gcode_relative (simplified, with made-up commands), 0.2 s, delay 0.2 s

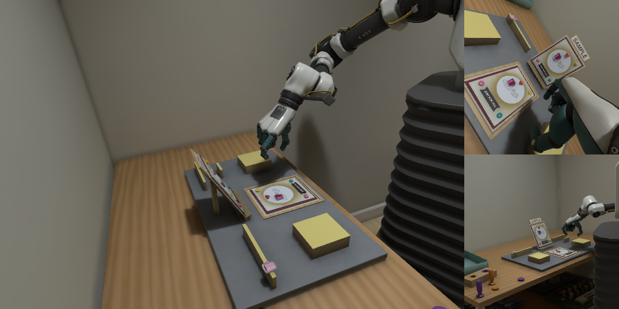R 371 -386 110, 2 -14 -99, 100 0 2, 37, tips 15 11 113, 15 83 115, 6 44 74, -10 40 66, -21 39 59. Base. Camera 917 70 484, -57 -68 -46, -73 68 -9

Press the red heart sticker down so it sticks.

G91 G1 X17.7 Y-23.5 Z-5.5 A-4.8 B0.6 C-3.4 S37.8
